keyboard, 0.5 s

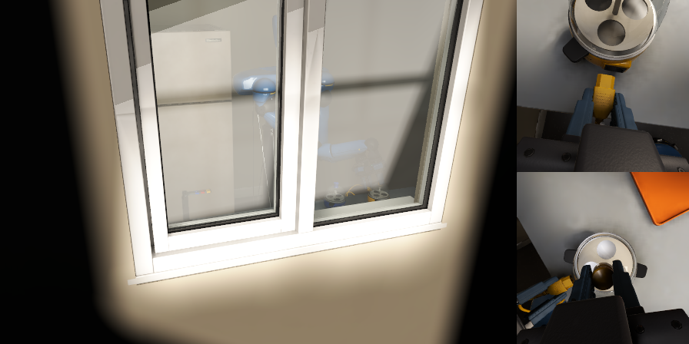R 675 956 2160, 33 94 0, 1 -1 -100, 26. L 638 1046 2270, 17 82 -55, -96 1 -29, 26. Base. Camera 1094, 0 39 92, 100 0 0

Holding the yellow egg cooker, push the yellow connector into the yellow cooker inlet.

R> x26 L> a9 f11 s11 x26
